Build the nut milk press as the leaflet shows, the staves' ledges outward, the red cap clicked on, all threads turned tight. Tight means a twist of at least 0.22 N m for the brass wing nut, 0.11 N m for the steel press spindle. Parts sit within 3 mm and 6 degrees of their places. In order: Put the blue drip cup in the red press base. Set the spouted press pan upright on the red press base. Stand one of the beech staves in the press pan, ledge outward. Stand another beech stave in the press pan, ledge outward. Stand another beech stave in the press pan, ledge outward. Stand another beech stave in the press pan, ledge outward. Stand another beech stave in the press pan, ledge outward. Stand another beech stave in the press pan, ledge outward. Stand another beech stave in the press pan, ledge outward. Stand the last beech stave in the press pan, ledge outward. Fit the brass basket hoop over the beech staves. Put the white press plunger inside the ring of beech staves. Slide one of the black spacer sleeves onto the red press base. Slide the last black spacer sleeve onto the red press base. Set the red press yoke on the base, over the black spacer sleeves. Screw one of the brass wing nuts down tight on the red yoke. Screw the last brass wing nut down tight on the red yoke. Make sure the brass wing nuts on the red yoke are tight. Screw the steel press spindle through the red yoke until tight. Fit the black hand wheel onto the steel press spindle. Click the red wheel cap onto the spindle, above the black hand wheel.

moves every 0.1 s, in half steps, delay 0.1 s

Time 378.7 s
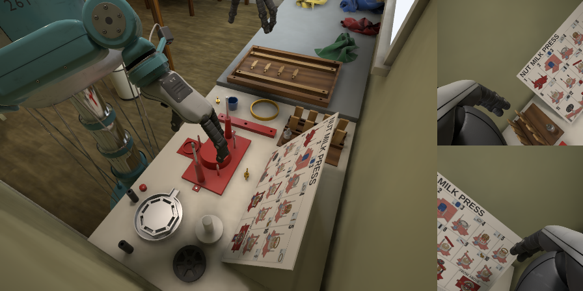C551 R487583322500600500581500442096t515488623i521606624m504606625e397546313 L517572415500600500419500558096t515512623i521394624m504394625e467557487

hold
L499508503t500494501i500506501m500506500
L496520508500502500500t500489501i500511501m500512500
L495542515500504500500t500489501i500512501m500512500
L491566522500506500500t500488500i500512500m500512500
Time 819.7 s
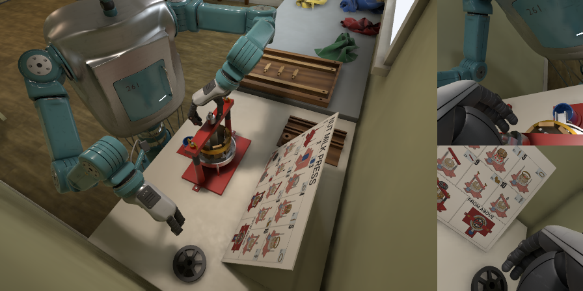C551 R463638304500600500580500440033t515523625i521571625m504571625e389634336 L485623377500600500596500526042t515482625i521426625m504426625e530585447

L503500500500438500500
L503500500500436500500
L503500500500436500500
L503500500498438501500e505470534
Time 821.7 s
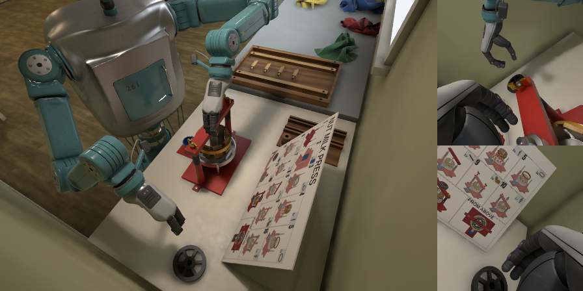C551 R463638304500600500580500440033t515523625i521571625m504571625e389634336 L490623369500600500519500598044t511485625i521426625m504426625e531574455

L476500490t507494499e494490485
L472500496t510494500
L471500504t512496500
L472502513t513501501
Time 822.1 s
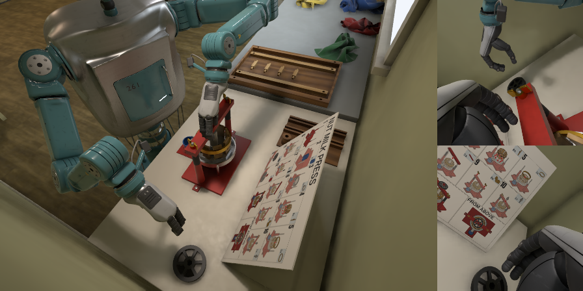C551 R463638304500600500580500440033t515523625i521571625m504571625e389634336 L487623366500600500520500598036t508477623i521426625m504426625e530573452

L475502520t513505501
L480504527t513510502
L494504526t508513502
L504500522t501508501
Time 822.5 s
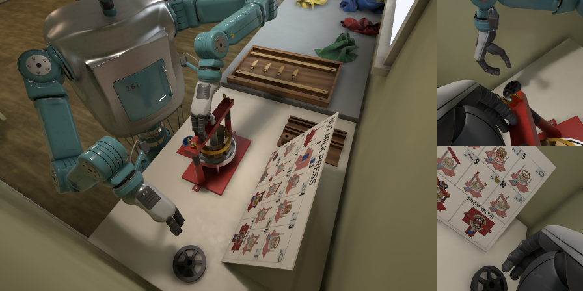C551 R463638304500600500580500440033t515523625i521571625m504571625e389634336 L482623368500600501520499598034t521475623i521426625m504426625e530573451

L507500520t494503500
L511500519t492500500
L517500517
L522500514t495498500
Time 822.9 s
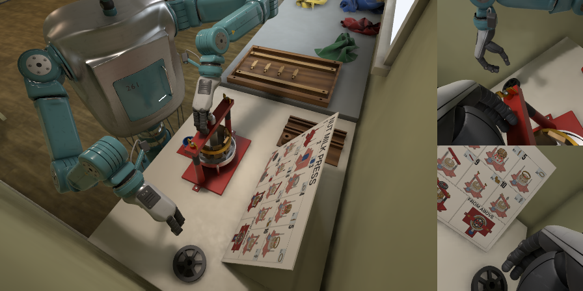C551 R463638304500600500580500440033t515523625i521571625m504571625e389634336 L484623373500600500519500598041t518482624i521426625m504426625e532574457

L515500511t496498500
L507500510t497498500
L501500509t500499500
L503500508t501500500
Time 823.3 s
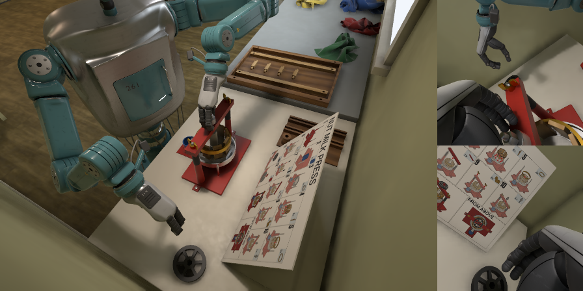C551 R463638304500600500580500440033t515523625i521571625m504571625e389634336 L487623376500600500519500598040t514480624i521426625m504426625e532574460

L502500506
hold
hold
hold
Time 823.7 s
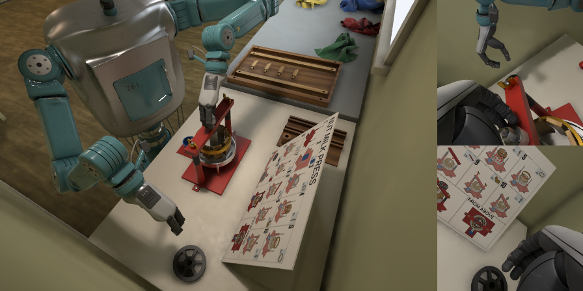C551 R463638304500600500580500440033t515523625i521571625m504571625e389634336 L487623377500600500519500598040t515480624i521426625m504426625e533574461

Lt500495500i500505500m500505500
Lt500489500i500511500m500510500
Lt500488500i500512500m500512500
Li500506500m500508500
Lt501495498i500504498m500500499
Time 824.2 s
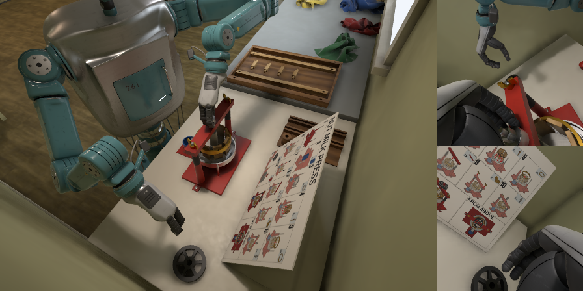C551 R463638304500600500580500440033t515523625i521571625m504571625e389634336 L487623377500600500519500598022t515472625i521434626m504435626e533574461

Lt502485495i499510496m501502498
L500500500t502482493i499512495m501503497
Lt502481494i499514496m501506498
Lm500506498
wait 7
L500496500500522500500
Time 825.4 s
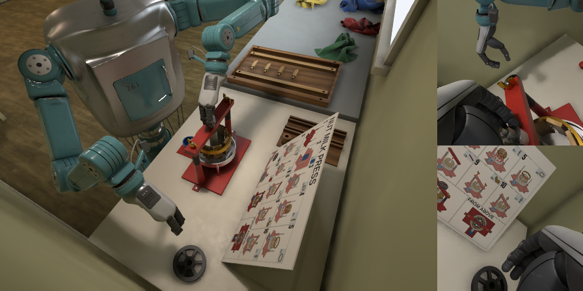C551 R463638304500600500580500440033t515523625i521571625m504571625e389634336 L487623377500600500519500598020t515471624i521435625m504435625e533574461

L500496500500544500500
L500498500500552500500
L500498500500552500500
L500496500500552500500e498514484
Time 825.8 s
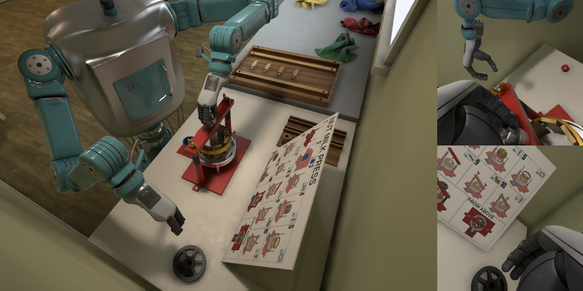C551 R463638304500600500580500440033t515523625i521571625m504571625e389634336 L487623377500600500543500590020t515471624i521435625m504436625e533577461

L500498500500552500500t501480493i499515495
L499496498500552500500
L499496498500552500500t501479493m500506498
L499496498499552498500t501477492i500516495
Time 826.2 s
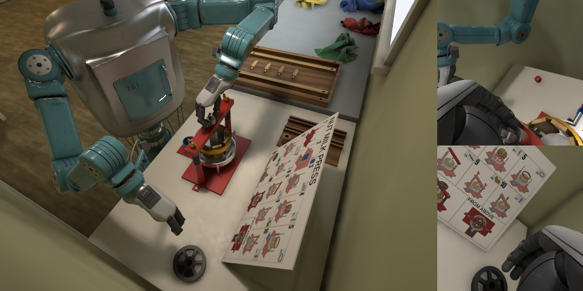C551 R463638304500600500580500440033t515523625i521571625m504571625e389634336 L487623377500600501573500568020t515471624i521435625m504436625e533581457

L499496498499552498500t502474491i500518494m501507498e489508461
L499496498500554500500t502473490
L499496498500554500500
L497496500500552500500m500507497
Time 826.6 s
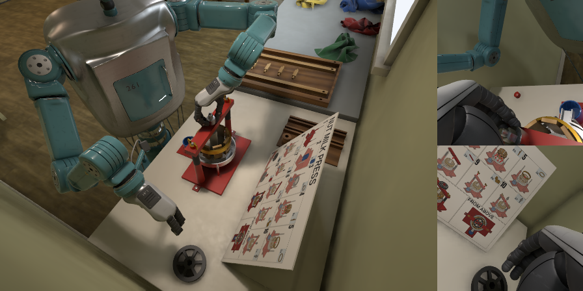C551 R463638304500600500580500440033t515523625i521571625m504571625e389634336 L487623377500600501594500535020t515471624i522436625m504436625e530584449

L497496500499552498500e481498457
L497496500499552498500
L497496500499552498500
L497496500502552499500
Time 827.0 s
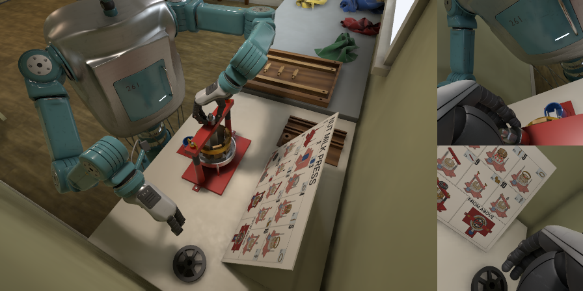C551 R463638304500600500580500440033t515523625i521571625m504571625e389634336 L487623377499600500600501498019t515471624i522436625m504437625e527585440

L497496500502552499500
L497496500500552497500e471488457
L496496501499550498500
L496496501499532498500
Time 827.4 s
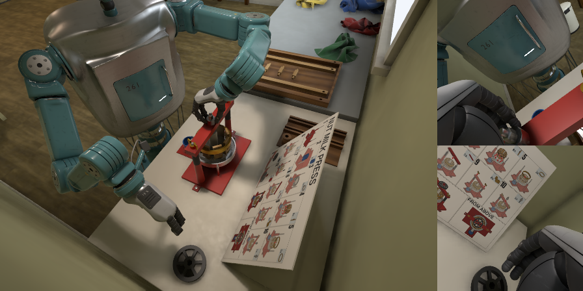C551 R463638304500600500580500440033t515523625i521571625m504571625e389634336 L487623377499600500592501461019t517471624i522436625m504437625e521585431

Lt498473489
hold
L498496501502502499500
hold
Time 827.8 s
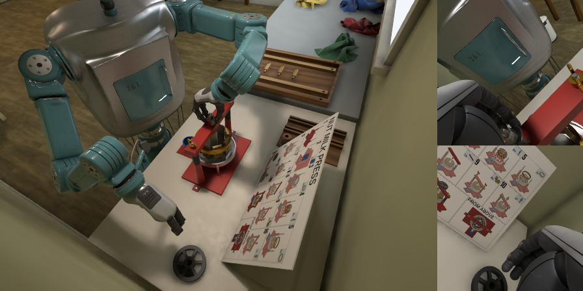C551 R463638304500600500580500440033t515523625i521571625m504571625e389634336 L487623376499600500586501449019t519471624i522436625m504438624e519584428

hold
Lt497479493i499513496m501504499
Lt499493499i500505499m500501500
Lt500501500i500499500m500499500
Lt500501500i500499500
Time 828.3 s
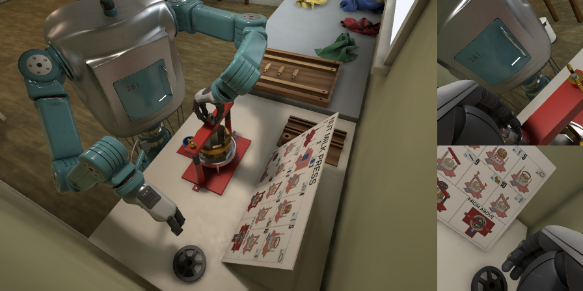C551 R463638304500600500580500440033t515523625i521571625m504571625e389634336 L487623376499600500585501448020t519471624i522436626m504437625e519584428

L498498501t500501500i500498500m500498500
Lt500501500i500497500m500497500
Lt499504499i500494500m500494500
Lt497508499i499492500m500491500
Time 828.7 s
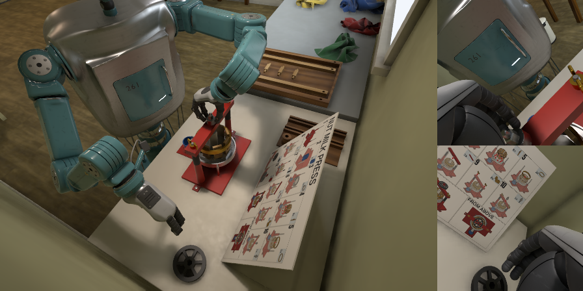C551 R463638304500600500580500440033t515523625i521571625m504571625e389634336 L487623377499600500585501448026t519475625i522433626m504435625e519584428

hold
Lt497503500
hold
hold
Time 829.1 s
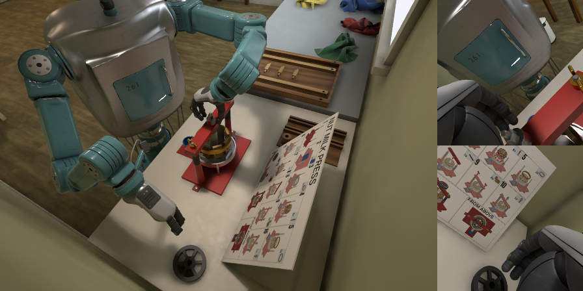C551 R463638304500600500580500440033t515523625i521571625m504571625e389634336 L487623377500600500585501448040t516482624i521426626m504427625e519584428

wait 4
L500502500
hold
hold
hold
L500500500499470498500
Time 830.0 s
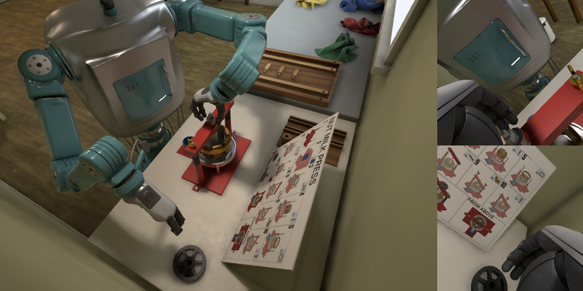C551 R463638304500600500580500440033t515523625i521571625m504571625e389634336 L487623377500600500585501448040t515481624i521426626m504426625e519584428

L500500500499438498500
L501500502500426500500e538500559
L500500500501426502500
L499498498500426500500
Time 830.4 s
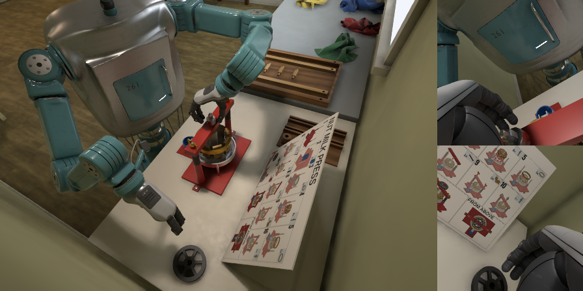C551 R463638304500600500580500440033t515523625i521571625m504571625e389634336 L487623377501600500599499488040t515481624i521426626m504426625e524585436

L500500500500426500500e530492565
L502498499500426500500
L500500500500426500500
L499498498498426501500
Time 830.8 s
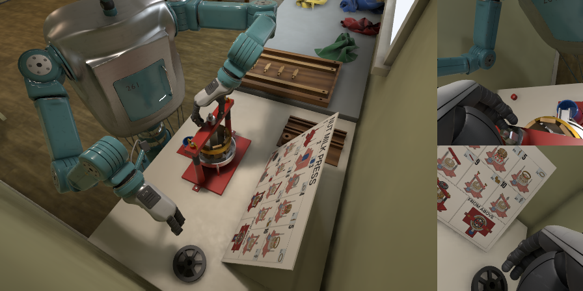C551 R463638304500600500580500440033t515523625i521571625m504571625e389634336 L487623376501600501591499541040t515481624i521426626m504426625e530583449

L500500500500426503500e512474551
L500500500501426502500
L498500501500426500500
L499498498500426500500
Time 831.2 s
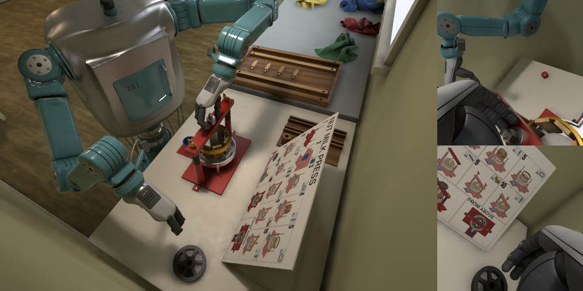C551 R463638304500600500580500440033t515523625i521571625m504571625e389634336 L487623376500600501557499582040t515481624i521426626m504426625e533578459

L499498498500430503500
L499500498500454503500
hold
hold
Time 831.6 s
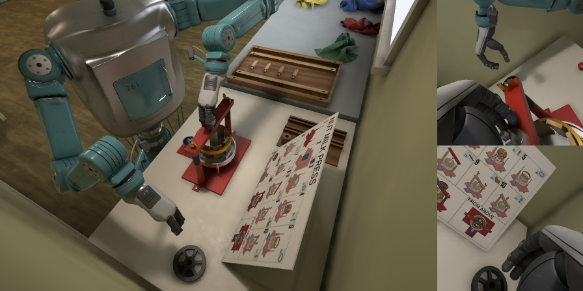C551 R463638304500600500580500440033t515523625i521571625m504571625e389634336 L487623376499600501520500598040t515481624i521426626m504426625e532572461

hold
Lt500494500i500507499m501505500
Lt500488500i500512499m501510500
Lt500488500i500512500m500511500
Li500507500
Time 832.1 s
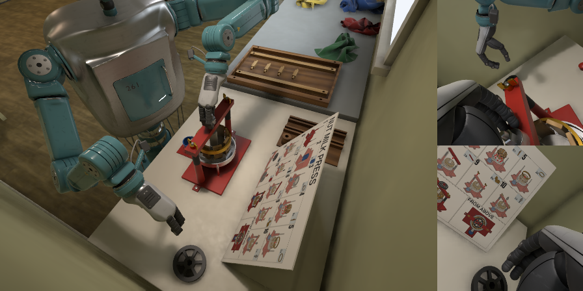C551 R463638304500600500580500440033t515523625i521571625m504571625e389634336 L487623376499600501520499598026t515474624i521434625m504433625e532572461

Lt500494498i500501499m500498499
Lt501484494i499507496m500500498
Lt503474490i499513494m501504497
hold
